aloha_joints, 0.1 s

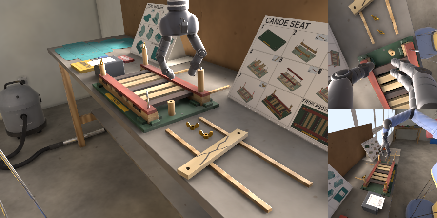R joints 121 42 -117 113 -77 19 3, 703 -247 967, -1 0 -100, -91 42 1, 43, tips 0 -33 177, 15 32 178, -15 32 178. Torso joints 592. Base. Camera 256 -957 1244, 42 80 -43, 86 -50 -8
[2.111, 0.740, -2.040, 1.979, -1.337, 0.324, 0.049, 0.28, 0.000, -0.033, 0.177, 0.015, 0.032, 0.178, -0.015, 0.032, 0.178, 0.592, 0.000, 0.000, 0.000]

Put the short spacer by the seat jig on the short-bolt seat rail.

[2.082, 0.763, -2.015, 2.017, -1.353, 0.296, 0.478, 0.28, 0.000, -0.033, 0.177, 0.015, 0.032, 0.178, -0.015, 0.033, 0.178, 0.593, 0.000, 0.000, 0.000]
